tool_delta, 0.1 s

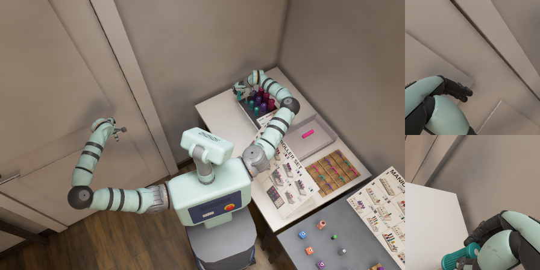R 91 1477 1102, 0 100 1, -91 0 42, 18, tips 13 26 104, 18 55 105, 3 57 105. L -521 1243 746, 0 100 0, 32 0 -95, 81, tips 13 10 103, 18 -89 104, 3 -90 105. Base. Camera 1617, -7 87 49, 100 8 0

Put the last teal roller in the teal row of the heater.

R478470483500501491485t500512496i500494498m501495498 L500500500 B500500500
